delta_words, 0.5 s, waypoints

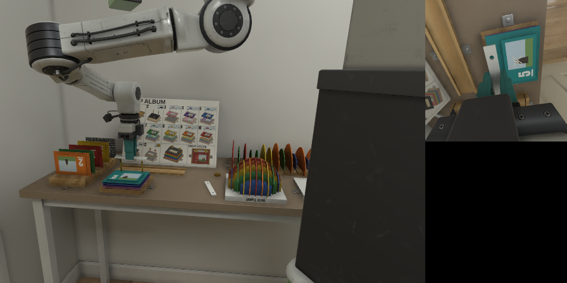R -286 297 905, 0 100 0, -7 0 -100, 17. Base. Camera 372, 1 25 97, 100 -4 0

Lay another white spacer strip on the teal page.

R down 10 tipaway 0 close 7 B500500500
